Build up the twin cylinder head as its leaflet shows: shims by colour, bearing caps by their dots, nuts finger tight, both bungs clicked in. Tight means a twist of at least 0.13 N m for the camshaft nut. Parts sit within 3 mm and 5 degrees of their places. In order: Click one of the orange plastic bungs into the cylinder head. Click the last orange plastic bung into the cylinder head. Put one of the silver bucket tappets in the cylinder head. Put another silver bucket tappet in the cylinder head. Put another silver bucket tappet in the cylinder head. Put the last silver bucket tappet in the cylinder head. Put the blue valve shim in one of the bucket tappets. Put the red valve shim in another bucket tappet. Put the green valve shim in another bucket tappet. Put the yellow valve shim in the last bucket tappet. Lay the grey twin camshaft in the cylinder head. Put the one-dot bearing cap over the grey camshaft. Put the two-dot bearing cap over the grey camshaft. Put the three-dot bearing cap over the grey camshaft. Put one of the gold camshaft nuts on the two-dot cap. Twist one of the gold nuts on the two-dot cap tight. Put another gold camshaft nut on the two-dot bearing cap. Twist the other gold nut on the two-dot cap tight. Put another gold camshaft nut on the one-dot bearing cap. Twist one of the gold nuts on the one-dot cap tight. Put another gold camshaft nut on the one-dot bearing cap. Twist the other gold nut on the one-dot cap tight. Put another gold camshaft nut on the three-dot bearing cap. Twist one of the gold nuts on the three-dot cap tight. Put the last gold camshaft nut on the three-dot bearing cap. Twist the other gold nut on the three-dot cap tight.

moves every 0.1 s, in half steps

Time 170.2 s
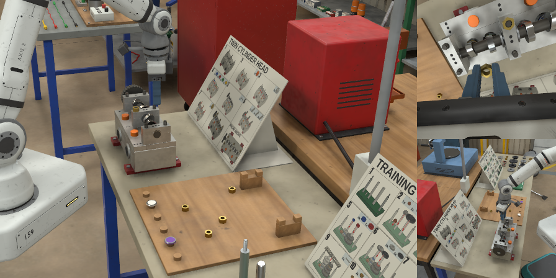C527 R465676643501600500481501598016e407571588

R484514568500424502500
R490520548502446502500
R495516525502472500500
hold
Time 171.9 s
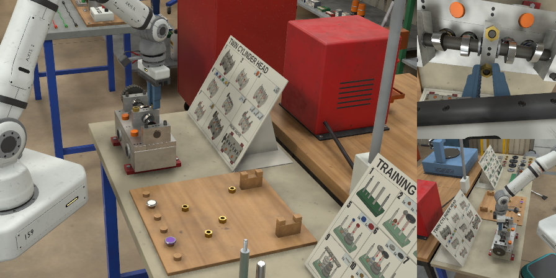C527 R463685654500600500452500588016e411575596

R500500500500612500500
R500500500500616500500
R500500500500616500500
R500500500500616500500
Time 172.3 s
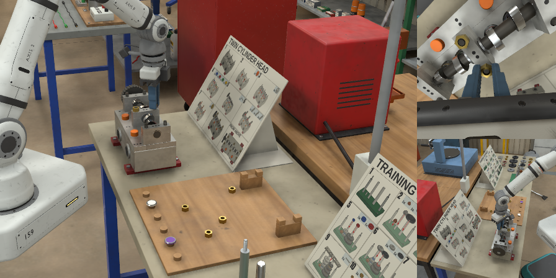C527 R463685654500600500531500595016e411575596

R500500500500616500500
R500500500502616500500
R500500500502616500500
R500500500500616502500
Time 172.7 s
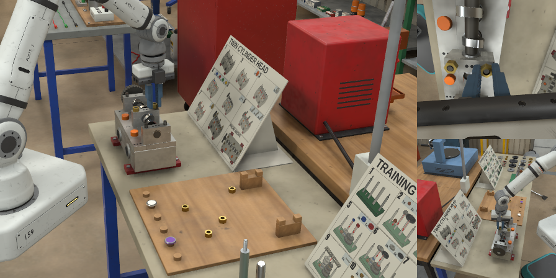C527 R463685654500600500591500541016e411575596

R500500500500616502500
R500500500502616500500
R500500500500616500500
R500500500500616502500
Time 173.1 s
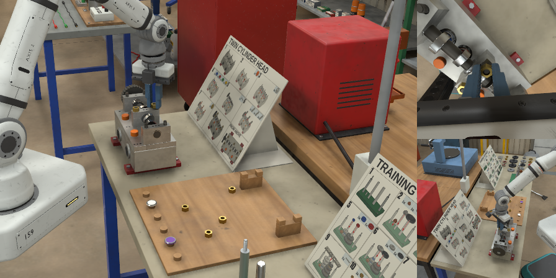C527 R463685654500600500591500459016e411575596

R500500500500616502500
R500500500500616500500
R500500500500616500500
R500500500502616500500
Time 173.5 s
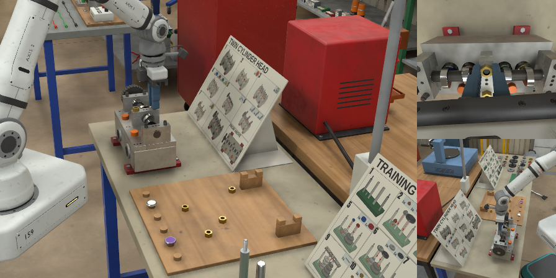C527 R463685654500600500531500405016e411575597

R500500500500616500500
R500500500500616502500
R500500500502616502500
R500500500500616500500
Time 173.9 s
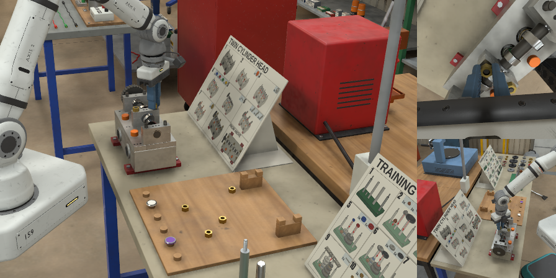C527 R463686654500600500451500413016e411575596

R500500500500616500500
R500500500500616500500
R500500500500616500500
R500500500500616500500
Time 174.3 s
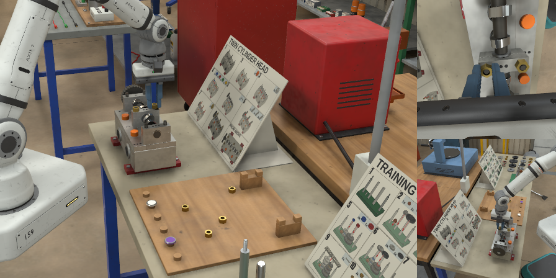C527 R463686654500600500402500478016e411575597

R500500500500616500500
R500500500500608500510
R500500500500570500507
R500500500500528500500
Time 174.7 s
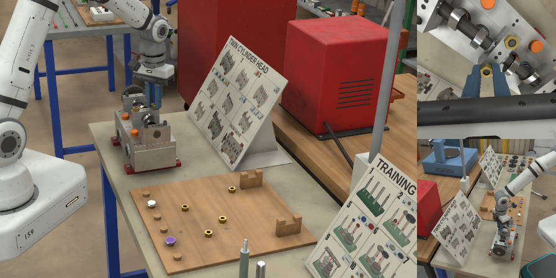C527 R463686654500600500412500547022e411575597

hold
R500500500500492500500
R500500500500450500500
R500500500500406500500
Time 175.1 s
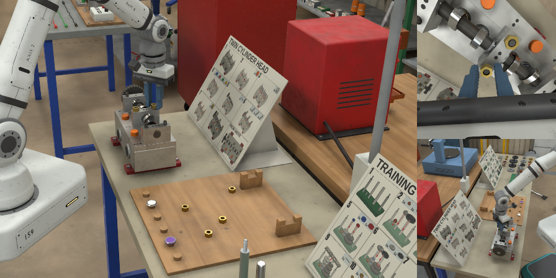C527 R463686654500600500407500537023e411575597

R500500498500384500500
R500500498500380500500
R500498500500380500500
R500498500500378500500
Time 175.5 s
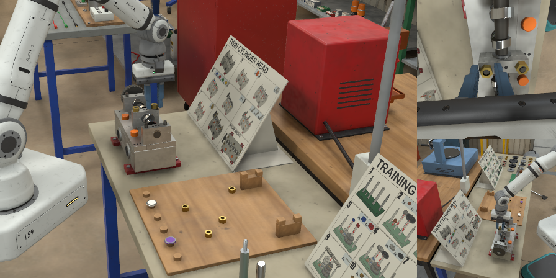C527 R463686654500600500411500455023e411575597

R500498500500378500500
R500500500500380500500
R500500500500380500500
R500500500500378500500
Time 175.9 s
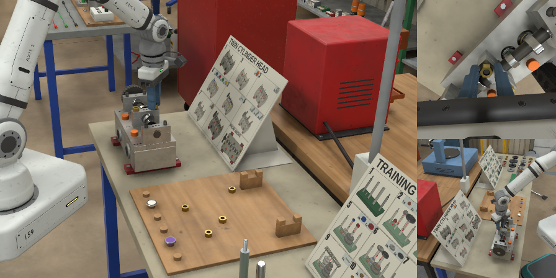C527 R463686654500600500477500403023e411575597

R500500500500378500500
R500500500500380500500
R500500500500380500500
R500498500500378500500
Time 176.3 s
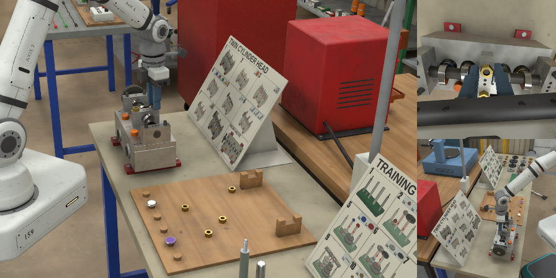C527 R463686654500600500560500420023e411575596

R500498500500378498500
R500500500500378498500
R500500500500380500500
R500500500500380500500
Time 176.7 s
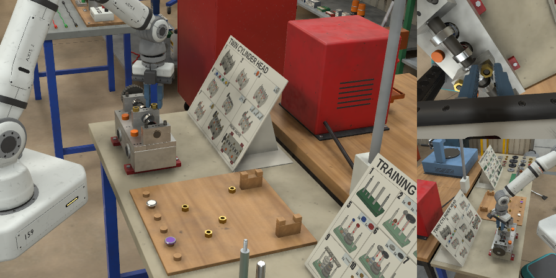C527 R463686654500600500600500495023e411575596

R500500500500378500500
R500498498500378498500
R500498500500380498500
R500500500500380500500
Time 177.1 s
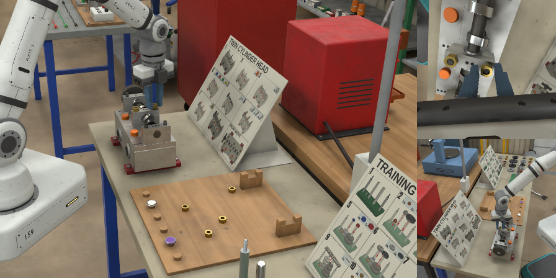C527 R463685654500600500568500573023e411575596

R500500500500378500500
R500500500500386500477
R500498500500428498500
R500500500500472500500
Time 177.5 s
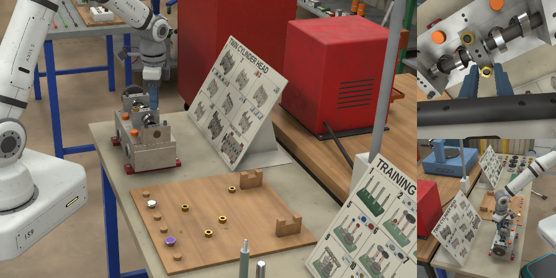C527 R463685654500600500501500600020e411575596

hold
R500500500500500500500
hold
R500500500500508500500
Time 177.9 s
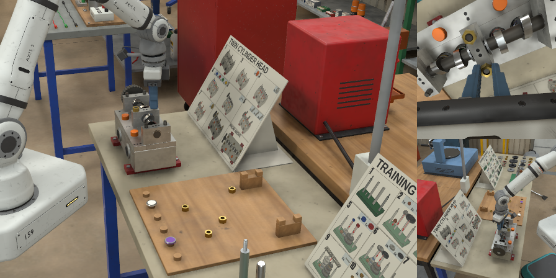C527 R463685654500600500499500600017e411575596

R500500500500548500500
R500500500500594500500
R500500500500616500500
R500500500500620500500
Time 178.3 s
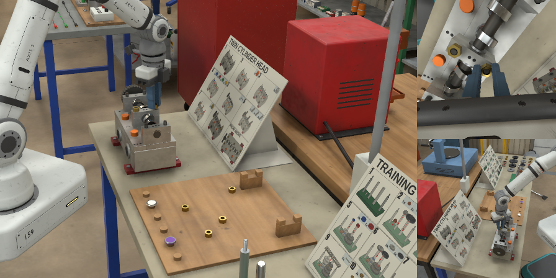C527 R463685654500600500560500580016e411575596

R500500500500620500500
R500500500500622500500
R500500500500622500500
R500500500500622500500
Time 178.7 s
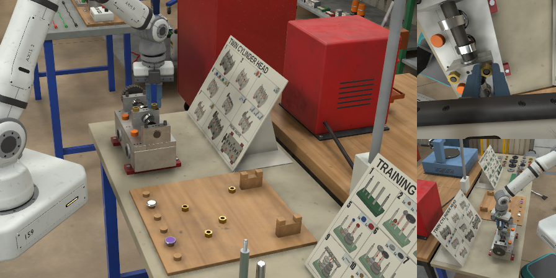C527 R463685654500600500600500505016e411575597

R500500500502620500500
R500500500502620500500
R500500500500622502500
R500500500500622502500
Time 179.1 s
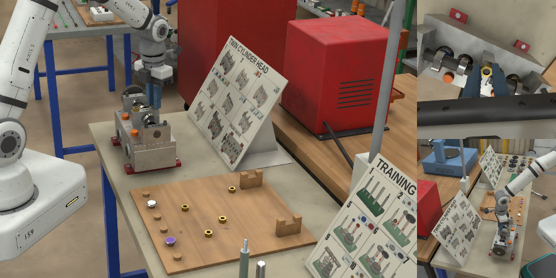C527 R463685654500600500568500427016e411575597

R500500500500622500500
R500500500500622500500
R500500500502620500500
R500500500502620500500
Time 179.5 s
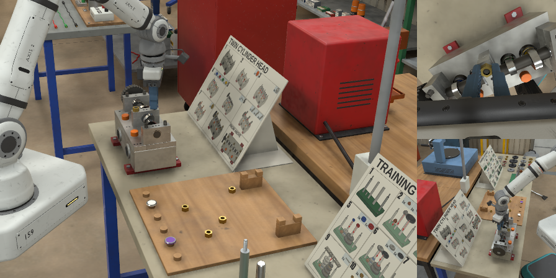C527 R463686654500600500488500401016e411575597

R500500500500622500500
R500500500500622500500
R500500500502622500500
R500500500502620500500
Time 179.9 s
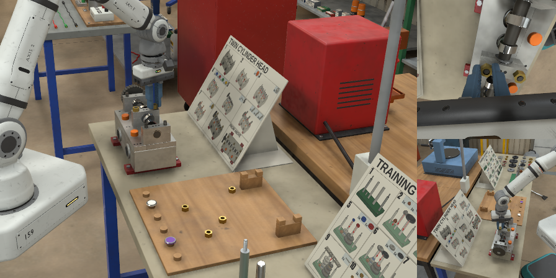C527 R463686654500600500416500446016e411575597

R500500500500620500500
R500500500500622500500
R500500500500622500500
R500500500500614500500
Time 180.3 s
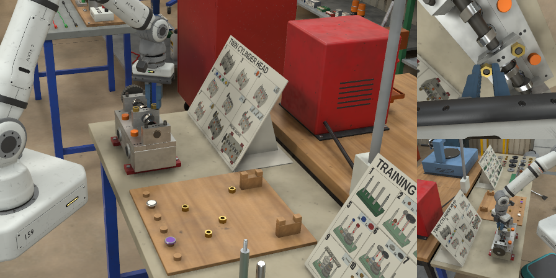C527 R463686654500600500404500529016e411575597

R500500500502572500500
R500500500502528500500
hold
hold
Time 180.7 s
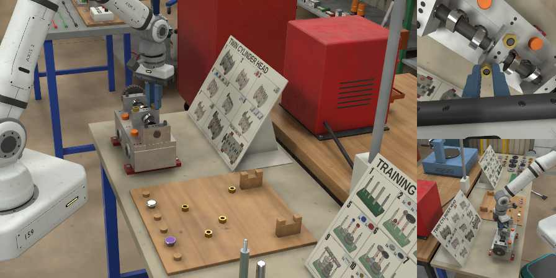C527 R463686654500600500413500549016e411575596

R500500500500500500510
R500500500500500500507
hold
hold
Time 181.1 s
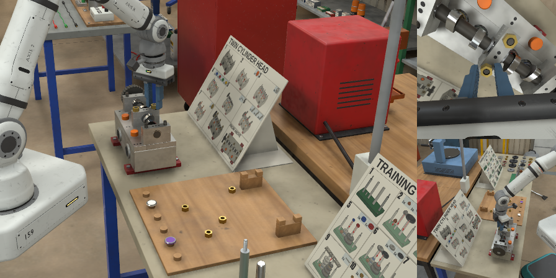C527 R463686654500600500413500549023e411575597

R500500500500492500500
R500500500500452500500
R500500500500408500500
R500500498500384500500
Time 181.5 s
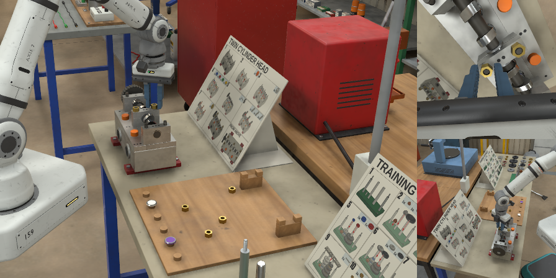C527 R463686654500600500400500508023e411575597

R500500498500378500500
R500498500500378500500
R500498500500380500500
R500500500500380500500
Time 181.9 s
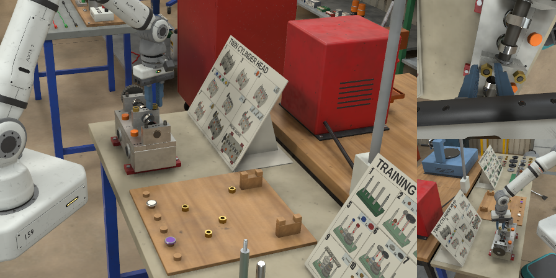C527 R463686654500600500430500429023e411575596

R500500500500378500500
R500500500500378498500
R500500500500378498500
R500500500500380500500
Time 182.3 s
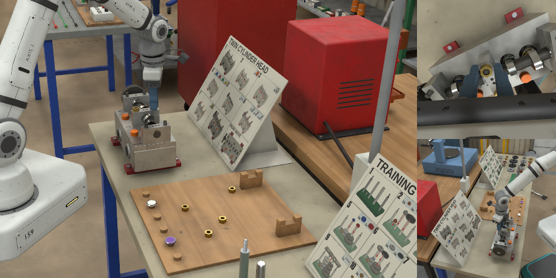C527 R463686654501600500510500401023e411575596

R500500500500380500500
R500500500500378500500
R500498500500378500500
R500500500500380500500
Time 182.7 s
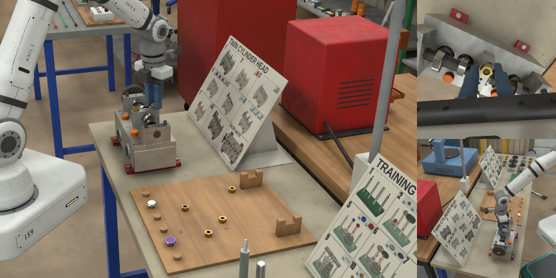C527 R463686654500600500583500444023e411575596

R500500500500380498500
R500500500500378498500
R500498500500378500500
R500500500500378500500
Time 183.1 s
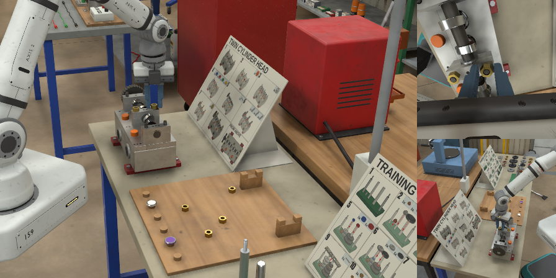C527 R463686654500600500596500527023e411575596

R500500500500380498500
R500500500500380498500
R500500500500378500500
R500500500500378500500
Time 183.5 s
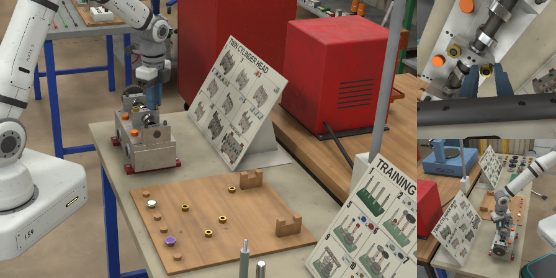C527 R463686654500600500541500591023e411575597

R500500498500388498477
R500498498500428498500
R500498500500472500500
hold
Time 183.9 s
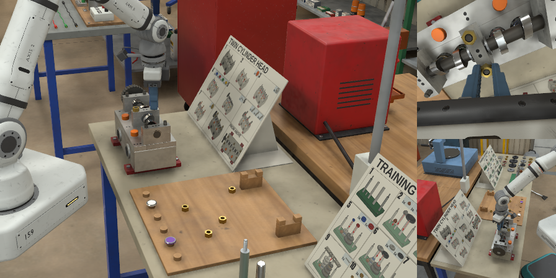C527 R463686654500600500499500600017e411575596

R500500500500508500500
R500500500500548500500
R500500500500592500500
R500500500500616500500
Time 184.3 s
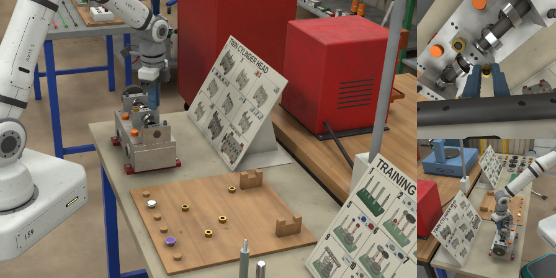C527 R463686654501600500541500591016e411575597

R500500500500620502500
R500500500500622502500
R500500500500622500500
R500500500500622500500
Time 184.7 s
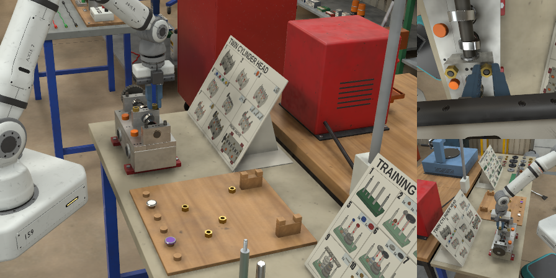C527 R463686654500600500596500527016e411575597

R500500500500620500500
R500500500500620500500
R500500500500622500500
R500500500500622500500
